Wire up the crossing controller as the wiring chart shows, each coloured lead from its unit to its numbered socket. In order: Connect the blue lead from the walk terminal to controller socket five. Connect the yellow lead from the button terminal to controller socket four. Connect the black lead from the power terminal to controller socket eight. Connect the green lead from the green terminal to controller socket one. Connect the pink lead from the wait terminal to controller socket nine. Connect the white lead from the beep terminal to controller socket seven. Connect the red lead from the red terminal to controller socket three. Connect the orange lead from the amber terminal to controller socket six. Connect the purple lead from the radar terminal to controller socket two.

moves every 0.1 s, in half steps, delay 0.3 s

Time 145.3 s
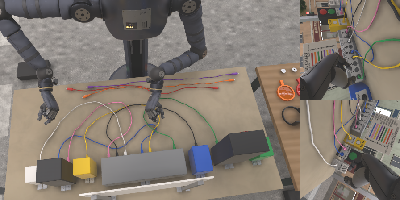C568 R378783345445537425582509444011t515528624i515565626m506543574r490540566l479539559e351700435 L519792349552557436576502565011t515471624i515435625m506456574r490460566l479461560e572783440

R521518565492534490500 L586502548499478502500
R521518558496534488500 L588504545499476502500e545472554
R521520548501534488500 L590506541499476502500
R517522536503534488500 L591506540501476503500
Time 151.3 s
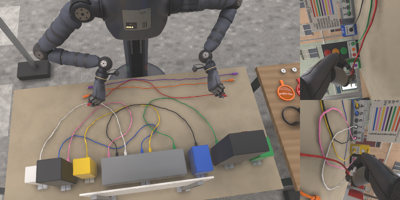C568 R431799370432563463545497411002t513534624i516557626m507545563r490543556l478542551e373761425 L602798381573547451545521587002t516465624i516441625m506455562r490457556l478458551e612741488

R595496470502464504500t504515495i503486495e548518457 L515500445508530496500t500490497
R594498464503466502500t504518494i503484494e546512456 L513502444512528496500t499489496i502510496
R593500459503468502500t504520492i503482492e547508455 L512502446514528497500t499486495i502513495
R589502454503468502500t504522492i503479491e547502452 L513504448516528498500t500484494i503516494
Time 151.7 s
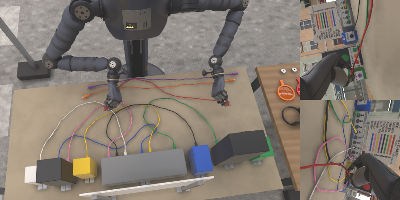C568 R453797363442561447568500426002t513534624i516557626m507545563r490543556l478542551e384767416 L605797368562544435565517574002t516465624i516441625m506455562r490457556l478458551e617737481

R587504450505468503500t504524490i502477489e545496451 L513504451518526498500t502482493i503517493
R586506447505468503500e545492451 L511504452519526496500t503480492i504520492
R584508443506468502500e542486451 L510506453518526495500t503478491i504522491
R581510441506468502500e541482450 L511508455518526495500
